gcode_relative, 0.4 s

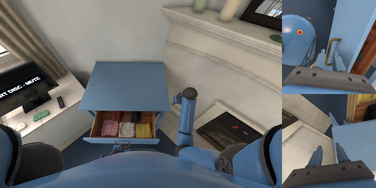R 489 -276 287, 27 0 -96, 0 100 0, 44. L 198 159 107, 40 0 -91, 91 0 40, 27. Base. Head 0 56. Camera 102 0 987, 56 0 -83, 0 -100 0

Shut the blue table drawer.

T2 G91 G1 X12.2 Y-0.6 Z-22.2
